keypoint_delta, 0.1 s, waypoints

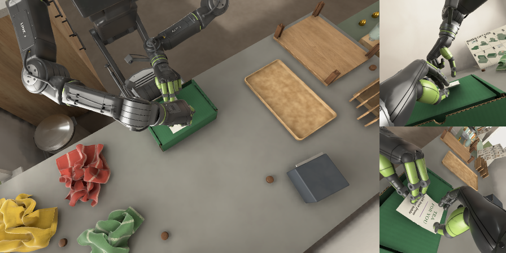R -76 626 292, -2 100 1, 86 1 52, 38, tips 15 20 124, 24 73 125, 6 73 125, -10 40 66, -21 39 59. L -116 633 364, 12 63 -77, -43 73 53, 2, tips 15 -38 124, 24 -55 125, 6 -55 125, -10 -41 66, -21 -39 60. Base. Camera 741, -6 92 39, 100 6 0

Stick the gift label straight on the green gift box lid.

R499520499506501505498499499t500500500m500501500l500500500 L499499500505499498501505503t501501501i500501500m500500500r500500499l500500500 B500500500
